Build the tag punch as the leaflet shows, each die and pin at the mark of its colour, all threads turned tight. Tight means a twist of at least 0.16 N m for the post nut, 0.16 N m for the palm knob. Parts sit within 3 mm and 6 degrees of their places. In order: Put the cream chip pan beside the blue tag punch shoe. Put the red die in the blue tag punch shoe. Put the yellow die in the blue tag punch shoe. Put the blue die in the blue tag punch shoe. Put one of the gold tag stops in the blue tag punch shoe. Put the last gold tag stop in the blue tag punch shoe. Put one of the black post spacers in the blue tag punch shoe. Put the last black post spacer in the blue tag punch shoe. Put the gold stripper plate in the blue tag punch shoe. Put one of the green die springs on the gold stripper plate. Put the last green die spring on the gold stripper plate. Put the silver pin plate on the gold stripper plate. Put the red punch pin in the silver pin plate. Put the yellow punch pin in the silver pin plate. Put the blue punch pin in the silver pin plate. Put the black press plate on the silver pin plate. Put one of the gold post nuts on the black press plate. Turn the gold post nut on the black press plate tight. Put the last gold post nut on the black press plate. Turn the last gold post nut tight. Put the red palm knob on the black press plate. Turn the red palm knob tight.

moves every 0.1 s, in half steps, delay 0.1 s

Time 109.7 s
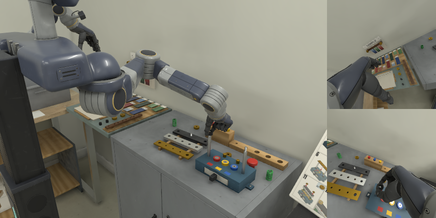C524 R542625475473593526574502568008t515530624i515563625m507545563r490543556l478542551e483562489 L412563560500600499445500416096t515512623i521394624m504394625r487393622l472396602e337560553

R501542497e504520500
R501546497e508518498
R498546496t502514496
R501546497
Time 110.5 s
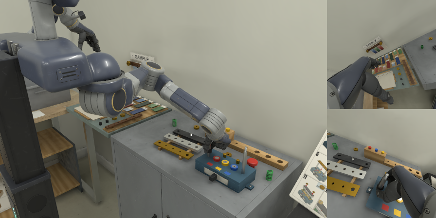C524 R542645475473593526574502568009t514530624i515563625m507545563r490543556l478542551e485572488 L412563560500600499445500416096t515512623i521394624m504394625r487393622l472396602e337560553

R499518498
R499508498
hold
hold
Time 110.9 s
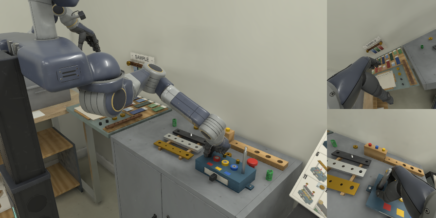C524 R542649475474593527574502567009t514530624i515563625m507545563r490543556l478542551e486574487 L412563560500600499445500416096t515512623i521394624m504394625r487393622l472396602e337560553

Rt502511497i502490497
Rt501504499i501497499
Rt500499500i500501500
R499500498t500498500i500502500
Rt500497500i500503500
Rt500496500i500504500
Rt500495500i499504500m500499505r500498504l501498503
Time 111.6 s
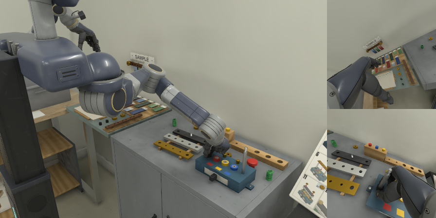C524 R542649475474593526574502567012t514528624i515565625m507545563r490543556l478542551e486574487 L412563560500600499445500416096t515512623i521394624m504394625r487393622l472396602e337560553

Rt500495500m500499506r500499504l500499503
Rt501496500i500502500m500500506r500498507l500499504
Rt501498500m500500503l500499502
Rt501500500i500502500m500500502r500500504l501497504
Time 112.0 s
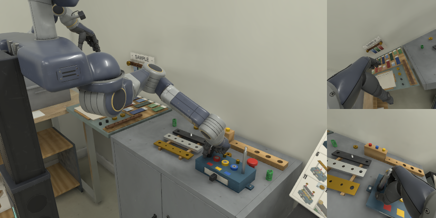C524 R542649475474593526574502568018t515523624i515569625m507544568r490541560l478541554e486574487 L412563560500600499445500416096t515512623i521394624m504394625r487393622l472396602e337560553

Rt500501500m500500502r500500502l501499504
Rr500500502
Rm499500502l500500502
Rm499500502r500500502l500500501
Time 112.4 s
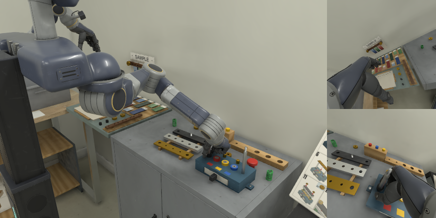C524 R542649475474593527574502567019t515523624i515570625m507544570r490541564l479539558e486574487 L412563560500600499445500416096t515512623i521394624m504394625r487393622l472396602e337560553

R501496497m500500502
R500478496m500500502
R498454496m500500502
R499428498i500499500r500499500e490460507
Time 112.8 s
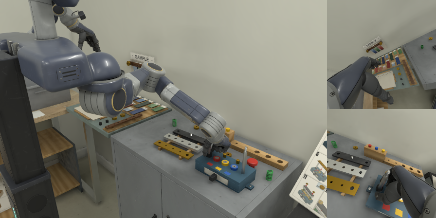C524 R542646475474593526574502567019t515523624i515571625m506544573r490541566l479539560e486573487 L412563560500600499445499416096t515512623i521394624m504394625r487393622l472396602e337560553

R500410500m500500501e489450508
R500402504499502498500e480446506
R503402514498506496500e468444508
R508416541495510496500
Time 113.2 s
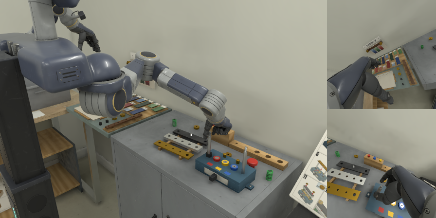C524 R542626476475593526575501566019t515523624i515570625m506544574r490540566l479539560e482563489 L412564560500600499445500416096t515512623i521394624m504394625r487393622l472396602e337560553

R514436569492514493500
R517462588491518491500
R520480598491518491500e425502512
R522492601491518491500e438508508
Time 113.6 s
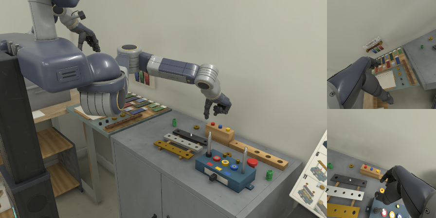C524 R546614492483596523582501557019t515523624i515570625m506544574r490540566l479539560e467557492 L412563560500600499445500416096t515512623i521394624m504394625r487393622l472396602e337560553

R522498601491518491500
R522500601491518491500
R522502601491518491500
R522502601489518492500e496528500
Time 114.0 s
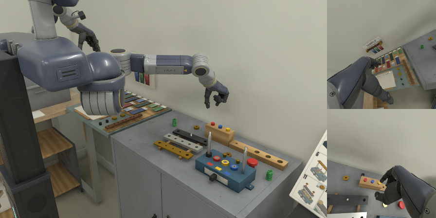C524 R551613516492598517589500545019t515523624i515570625m506544574r490540566l479539560e457561494 L412564560500600499445500416096t515512623i521394624m504394625r487393622l472396602e337560553

R521506600489518492500
R522516597489518492500
R521534591490516494500
R517560570493514495500
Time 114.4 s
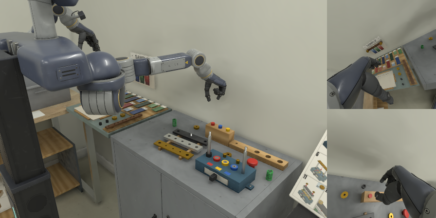C524 R556615539499600508594498533019t515523624i515570625m506544574r490540566l479539560e459568494 L412564560500600499445500416096t515512623i521394624m504394625r487393622l472396602e337560553

R511584546494512497500
R505600522496508497500e532554488
R501602502e519550490
R499592494e514546488
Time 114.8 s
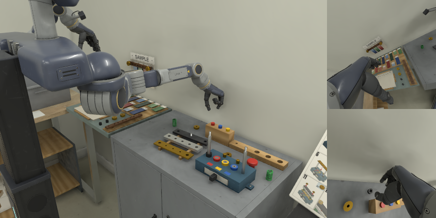C524 R558635548502600503596497527019t515523624i515570625m506544574r490540566l479539560e468580492 L412564560500600499445500416096t515512623i521394624m504394625r487393622l472396602e337560553

R501576493e516538487
R500554496
R500536496
R500518496
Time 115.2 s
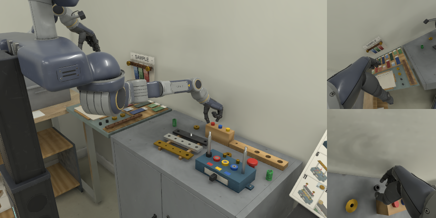C524 R558650548502600504596497527019t515523624i515570625m506544574r490540566l479539560e471588489 L412563560500600499445500416096t515512623i521394624m504394625r487393622l472396602e337560553

hold
hold
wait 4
R504502495
R508508494
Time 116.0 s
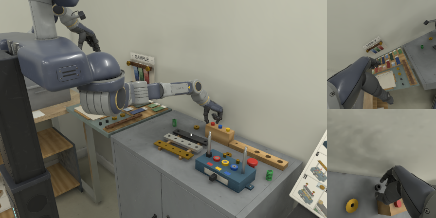C524 R558651548502600504596497527019t515523624i515570625m506544574r490540566l479539560e471589488 L412563560500600499445500416096t515512623i521394624m504394625r487393622l472396602e337560553

R510514493
R511518492
R513520491
R512522493
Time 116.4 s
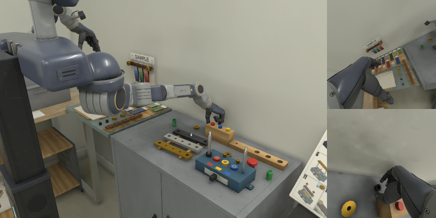C524 R561655547502600504596497527019t515523624i515570625m506544574r490540566l479539560e474591487 L412563560500600499445500416096t515512623i521394624m504394625r487393622l472396602e337560553

R508518494
R502514495
R500510496
R500506496
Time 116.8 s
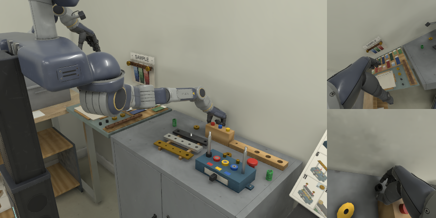C524 R562659546502600504596497527019t515523624i515570625m506544574r490540566l479539560e478593486 L412563560500600499445500416096t515512623i521394624m504394625r487393622l472396602e337560553

hold
hold
Rt500504500i500497500
Ri500496500
Rt500504500i500496500
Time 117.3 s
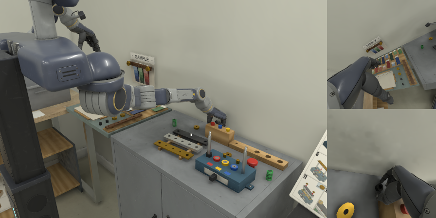C524 R562660546502600504596497527016t515525624i515569625m506544574r490540566l479539560e478593485 L412563560500600499445500416096t515512623i521394624m504394625r487393622l472396602e337560553

Rt500504500i500496500
Rt500504500i500496500
Ri500496500
Rt500499500i500499500
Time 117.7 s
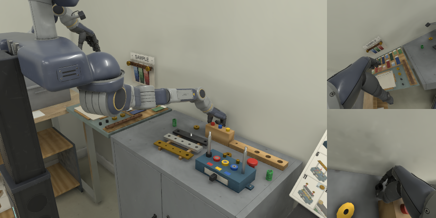C524 R562660546502600504596497527010t515529624i515565626m506544574r490540566l479539560e478593485 L412563560500600499445500416096t515512623i521394624m504394625r487393622l472396602e337560553

Rt500505498i501494498m500500499r500500499l500500499
Rt500511497i501489497m500500497r500500497l501500497
Rt501514496i502487496
Rm500500497r500500497
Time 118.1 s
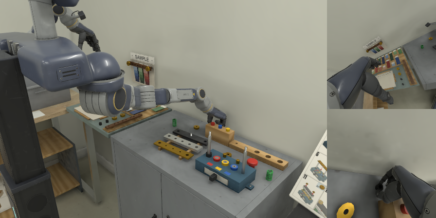C524 R562660546502600504596497527009t515530624i515563625m506544572r490540564l479539558e478593485 L412563560500600499445500416096t515512623i521394624m504394625r487393622l472396602e337560553

Rt501514496i502487496m500500497r500500497l501500497
Rm500500497
Rm500500497r500500497
Rm500500497r500500497l500500498
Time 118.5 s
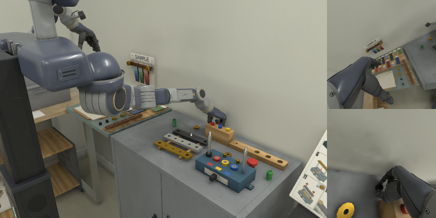C524 R562660546502600504596497527008t515531624i515563625m506544569r491540561l480539555e478593485 L412563560500600499445500416096t515512623i521394624m504394625r487393622l472396602e337560553

hold
R496486497m500500497r499501498l500501498
R493474499
R483460502m500500497r499501498
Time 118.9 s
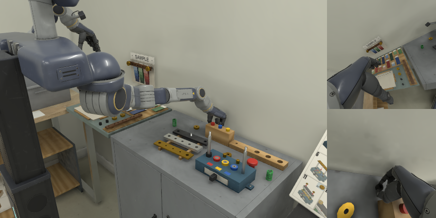C524 R562658546502600504596497527008t515531624i515563625m507544566r490540558l479540553e477593486 L412563560500600499445499416096t515512623i521394624m504394625r487393622l472396602e337560553

R479452502m500501498r500501499l500501499
R484450499e476474515
R495452496
R501440497r500501499l500501499
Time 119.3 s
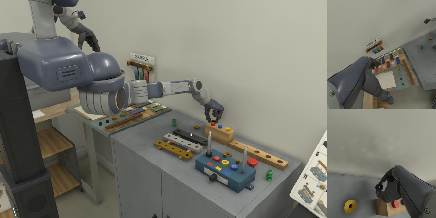C524 R558648547502600504596497527008t515531624i515563625m507545563r490541557l479541552e471589489 L412564560500600499445500416096t515512623i521394624m504394625r487393622l472396602e337560553

R502422495
R500410482
R498408467r499502499e475452513
R498424440e465454512
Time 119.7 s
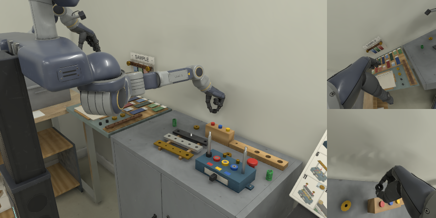C524 R559631545502600504596497527008t515531624i515563625m507545563r490542556l478542551e468581491 L412564560500600499445499416096t515512623i521394624m504394625r487393622l472396602e337560553

R497448413
R499472399
R500488394
R499498392e483484502
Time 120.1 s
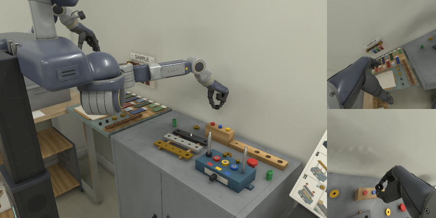C524 R558621529502600505596496527008t515531624i515563625m507545563r490543556l478542551e459574493 L412563560500600499445499416096t515512623i521394624m504394625r487393622l472396602e337560553

R499500392e485482501
R499498394e494486501
R498500393e503490501
R499500392e512494501
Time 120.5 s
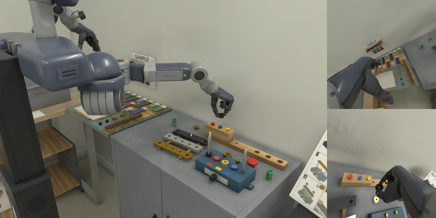C524 R558621503502600505596496527008t515531624i515563625m507545563r489543556l478542551e455570494 L412564560500600499445499416096t515512623i521394624m504394625r487393622l472396602e337560553

R500498394e521494500
R500500394e531492499
R499500392
R498500393
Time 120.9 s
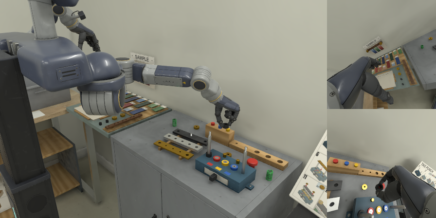C524 R558621480502600505596497527008t515531624i515563625m507545563r489543556l478542551e459568494 L412564560500600499445499416096t515512623i521394624m504394625r487393622l472396602e337560553

R498500393
R498500393e566498488
R500500394e575496483
R500500394e579500479
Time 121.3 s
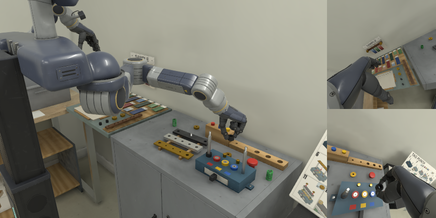C524 R558621456502600504596497527008t515531624i515563625m507545563r489543556l478542551e471569492 L412563560500600499445500416096t515512623i521394624m504394625r487393622l472396602e337560553

R499502394e585502469
R497512395e585504464
R497528400
R499552417
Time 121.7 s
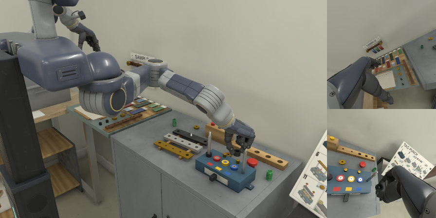C524 R557623433502600504596497527008t515531624i515563625m507545563r489543556l478542551e490569486 L412564560500600499445500416096t515512623i521394624m504394625r487393622l472396602e337560553

R500574436
R499590464e524548476
R498598488e504546486
R499590498e495546491
